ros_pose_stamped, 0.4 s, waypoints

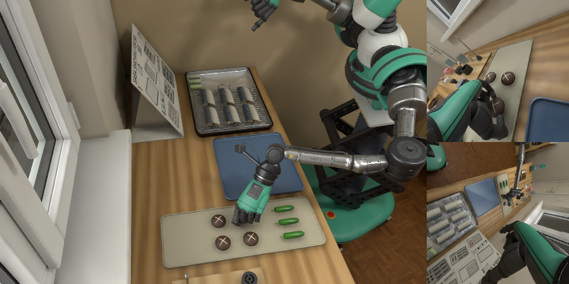R 536 33 419, 70 -22 -69, -16 88 -44, 72, tips 15 -12 123, 15 105 124, 6 43 74, -10 40 66, -21 40 59. L 568 521 10, 2 1 -100, -59 -80 -2, 24, tips 16 -20 106, 17 -74 107, 6 -44 70, -10 -40 62, -21 -40 56. Base. Camera 669 1104 890, -1 -72 -70, -100 1 0
right_pose: {position: {x: 0.5356, y: 0.0329, z: 0.4193}, orientation: {x: -0.160, y: 0.904, z: -0.182, w: 0.352}}
right_gripper: {position: 0.0715}
right_thumb: {thumb_x: 0.0151, thumb_y: -0.0121, thumb_z: 0.1230}
right_index: {index_x: 0.0150, index_y: 0.1055, index_z: 0.1237}
right_middle: {middle_x: 0.0061, middle_y: 0.0434, middle_z: 0.0741}
right_ring: {ring_x: -0.0101, ring_y: 0.0399, ring_z: 0.0663}
right_little: {little_x: -0.0213, little_y: 0.0396, little_z: 0.0593}
left_pose: {position: {x: 0.5678, y: 0.5211, z: 0.0099}, orientation: {x: -0.950, y: 0.312, z: -0.008, w: 0.008}}
left_gripper: {position: 0.0236}
left_thumb: {thumb_x: 0.0164, thumb_y: -0.0203, thumb_z: 0.1064}
left_index: {index_x: 0.0165, index_y: -0.0740, index_z: 0.1072}
left_middle: {middle_x: 0.0061, middle_y: -0.0438, middle_z: 0.0698}
left_ring: {ring_x: -0.0100, ring_y: -0.0402, ring_z: 0.0621}
left_little: {little_x: -0.0209, little_y: -0.0399, little_z: 0.0558}
base: {forward: 0.0000, left: 0.0000, turn_left: 0.000}

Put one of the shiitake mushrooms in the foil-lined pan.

right_pose: {position: {x: 0.5355, y: 0.0326, z: 0.4192}, orientation: {x: -0.160, y: 0.904, z: -0.182, w: 0.352}}
left_pose: {position: {x: 0.5747, y: 0.4754, z: 0.0697}, orientation: {x: -0.934, y: 0.357, z: -0.014, w: 0.010}}
left_gripper: {position: 0.0090}
left_thumb: {thumb_x: 0.0170, thumb_y: -0.0248, thumb_z: 0.1055}
left_index: {index_x: 0.0173, index_y: -0.0695, index_z: 0.1064}
left_middle: {middle_x: 0.0061, middle_y: -0.0438, middle_z: 0.0649}
left_ring: {ring_x: -0.0099, ring_y: -0.0406, ring_z: 0.0582}
left_little: {little_x: -0.0208, little_y: -0.0397, little_z: 0.0530}
base: {forward: 0.0002, left: 0.0001, turn_left: 0.001}
